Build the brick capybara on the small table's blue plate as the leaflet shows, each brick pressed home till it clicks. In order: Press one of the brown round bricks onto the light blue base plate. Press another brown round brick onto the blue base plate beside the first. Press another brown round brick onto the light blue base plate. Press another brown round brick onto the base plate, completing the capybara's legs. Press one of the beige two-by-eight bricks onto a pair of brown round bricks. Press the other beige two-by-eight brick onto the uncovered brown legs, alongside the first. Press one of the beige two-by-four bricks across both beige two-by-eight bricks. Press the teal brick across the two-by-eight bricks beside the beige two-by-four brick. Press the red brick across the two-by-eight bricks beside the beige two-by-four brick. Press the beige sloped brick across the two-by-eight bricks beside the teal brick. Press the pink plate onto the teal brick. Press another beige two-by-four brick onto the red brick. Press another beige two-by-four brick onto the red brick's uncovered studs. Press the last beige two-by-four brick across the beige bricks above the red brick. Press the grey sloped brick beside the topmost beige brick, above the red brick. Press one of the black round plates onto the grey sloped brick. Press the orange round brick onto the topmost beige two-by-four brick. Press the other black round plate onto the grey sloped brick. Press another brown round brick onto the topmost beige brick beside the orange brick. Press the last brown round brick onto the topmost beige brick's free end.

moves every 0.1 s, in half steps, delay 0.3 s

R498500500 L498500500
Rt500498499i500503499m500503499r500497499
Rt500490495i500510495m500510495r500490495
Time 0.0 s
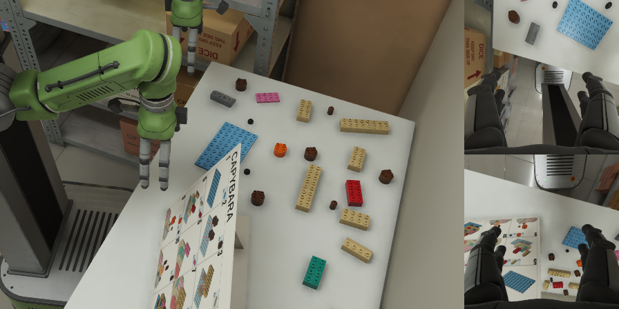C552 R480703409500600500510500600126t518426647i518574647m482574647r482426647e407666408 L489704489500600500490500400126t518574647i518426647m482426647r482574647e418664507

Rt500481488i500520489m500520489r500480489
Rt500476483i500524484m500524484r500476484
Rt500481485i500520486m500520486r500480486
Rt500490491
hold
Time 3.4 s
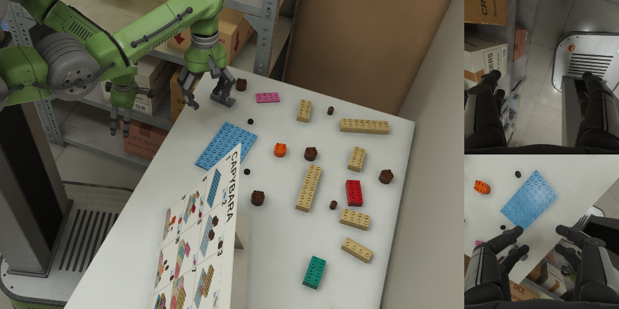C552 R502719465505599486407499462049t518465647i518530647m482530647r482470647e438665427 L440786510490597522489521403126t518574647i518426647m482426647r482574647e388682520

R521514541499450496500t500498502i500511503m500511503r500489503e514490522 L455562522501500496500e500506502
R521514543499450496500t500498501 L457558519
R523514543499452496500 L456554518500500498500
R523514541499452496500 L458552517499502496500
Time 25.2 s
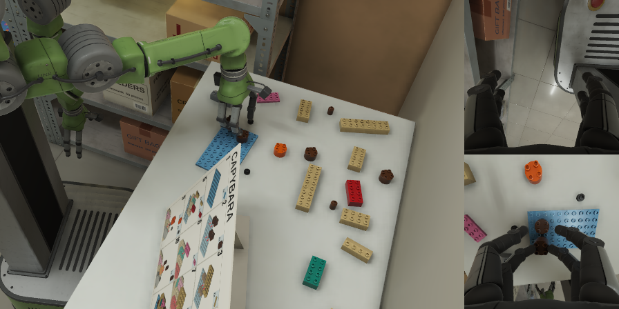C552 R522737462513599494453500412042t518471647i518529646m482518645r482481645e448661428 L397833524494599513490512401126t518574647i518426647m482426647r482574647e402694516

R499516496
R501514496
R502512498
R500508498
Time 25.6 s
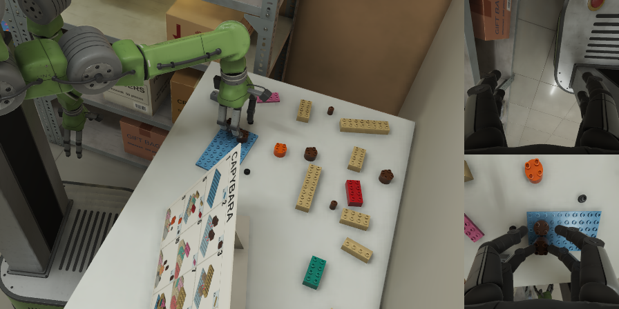C552 R522739461513599495456501410042t518471647i518529646m482518645r482481645e448662428 L397833524494599513490512401126t518574647i518426647m482426647r482574647e402694516

R500506498
R500506498
R498508498
R497512496
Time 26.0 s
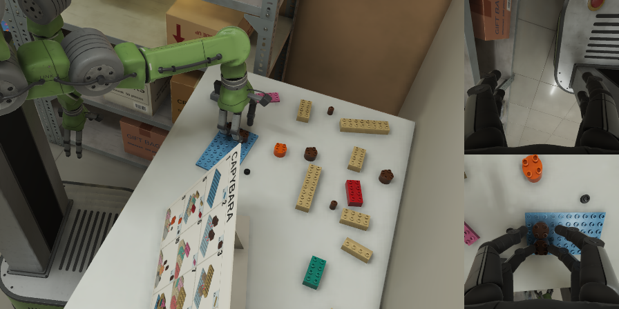C552 R522742461513599495456501410042t518471647i518529646m482518645r482481645e448663428 L397833524494599513490512401126t518574647i518426647m482426647r482574647e401694516

R495518497
R495522495
R495526493m500485495 L500500500
Rm500486495
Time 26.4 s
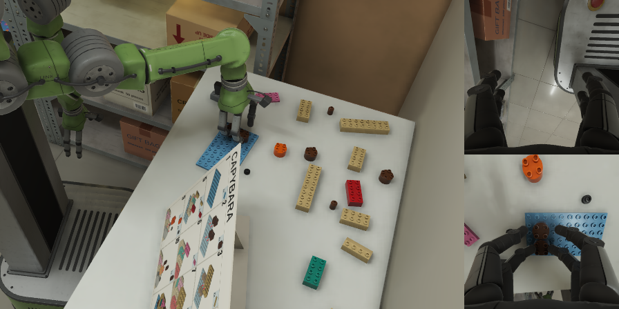C552 R522743461513599495456502410042t518471647i518529646m482518645r482482645e448663428 L397832524494599513490512401126t518574647i518426647m482426647r482574647e402694516

R493524493
hold
hold
R495510497
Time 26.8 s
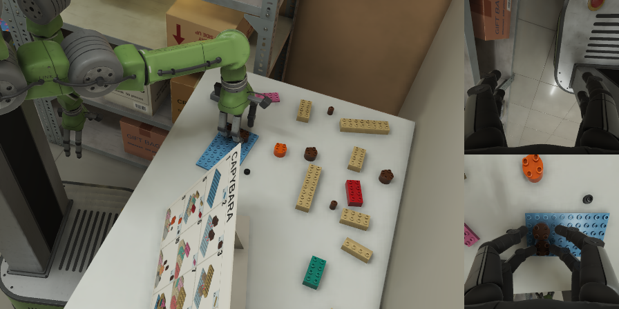C552 R522744461514599496455503411042t518471647i518529646m482520645r482483643e449663428 L397833524494599513490512401126t518574647i518426647m482426647r482574647e402694516

R496498499
R498494498
R498494498
R498494500m500488496
hold
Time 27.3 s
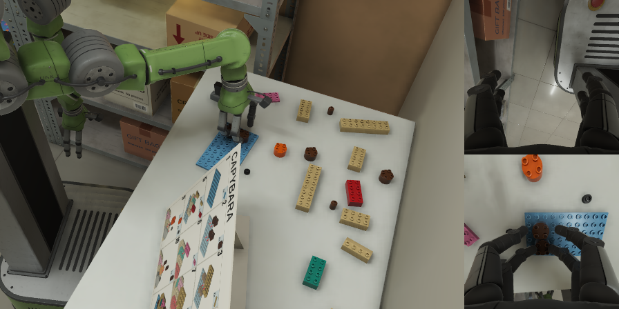C552 R522743461513599495455502411042t518471647i518529646m482519645r482483644e448663428 L397833524494599513490512401126t518574647i518426647m482426647r482574647e402694516

R498498498r500512495
hold
hold
R500500500502506498500
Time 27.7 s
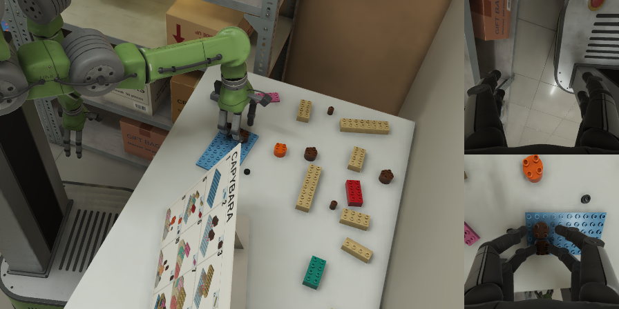C552 R522742461513599495456501410042t518471647i518529646m482518645r482483645e448663428 L397833524494599513490512401126t518574647i518426647m482426647r482574647e401694516

R500500502502510498500
R500502502502508498500
hold
R498504498
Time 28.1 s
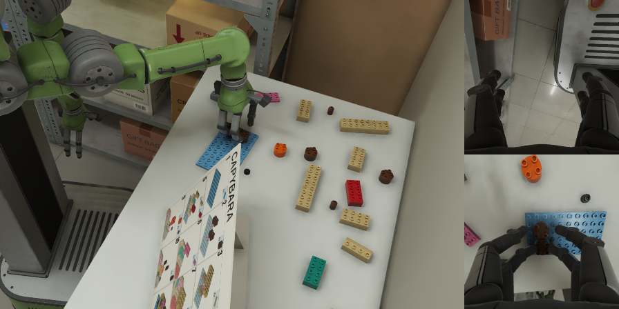C552 R522743461514599495453502412042t518471647i518529646m482518645r482483645e448663428 L397833524494599513490512401126t518574647i518426647m482426647r482574647e402694516

R498508498
R495514497
R495518497
R495522495
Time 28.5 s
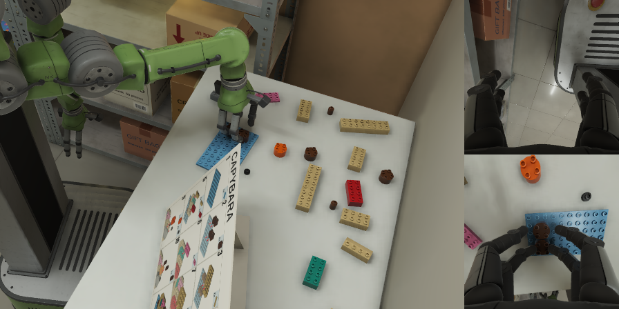C552 R522743462514599495451503413042t518471647i518529646m482518645r482483645e448664428 L397833524494599513490512401126t518574647i518426647m482426647r482574647e402694516

R495524493
R495524495
R495522495
hold
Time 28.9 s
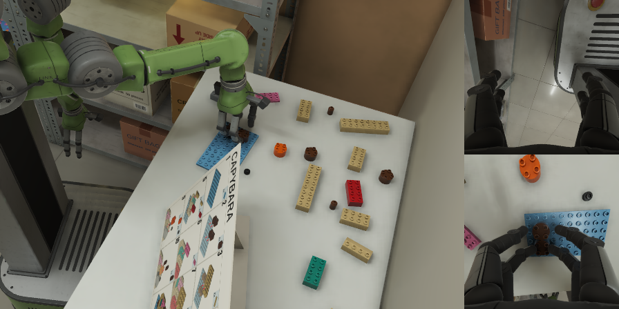C552 R522744461515599496451503413042t518471647i518529646m482518644r482483644e448664428 L397832524494599513490513401126t518574647i518426647m482426647r482574647e402694516

hold
R496510499m500494499r500507498
R498498500m500499500r500500501
R500494500t500499500i500501500m500501500r500499500
Rt500498500i500502500m500502500r500498500
